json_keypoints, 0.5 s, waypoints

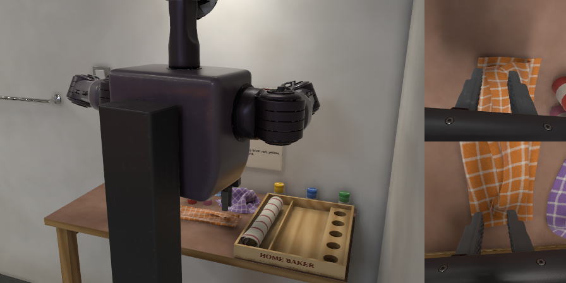R 422 95 65, 0 0 -100, 98 18 0, 28. L 371 301 64, 0 0 -100, 98 18 0, 30. Base. Camera -709 -536 672, 82 50 -28, 52 -85 0
{"right": {"points": [421.5, 95.8, 185.2, 398.0, 91.1, 65.2, 445.0, 99.7, 65.2]}, "left": {"points": [371.3, 301.1, 183.6, 395.7, 305.5, 63.5, 346.1, 296.6, 63.7]}, "base": [0.0, 0.0, 0.000]}

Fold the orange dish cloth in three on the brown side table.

{"right": {"points": [429.1, 124.9, 157.1, 405.7, 120.3, 37.1, 452.6, 128.8, 37.1]}, "left": {"points": [393.6, 270.5, 152.4, 417.8, 274.7, 32.3, 368.3, 265.8, 32.6]}}
